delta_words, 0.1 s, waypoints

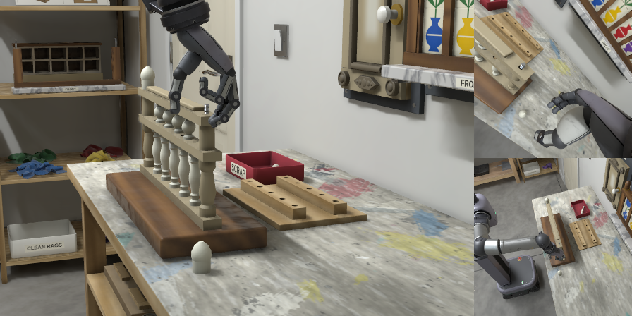R -56 136 991, -31 95 -6, 93 31 20, 42, tips 13 12 104, 20 67 105, 5 67 105, -8 34 55. Base. Camera 364, 0 20 98, 100 0 0

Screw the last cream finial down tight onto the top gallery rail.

R right 5 down 94 ccw 9 open 1t500500500i500500500m501501500r500500500 B501500500
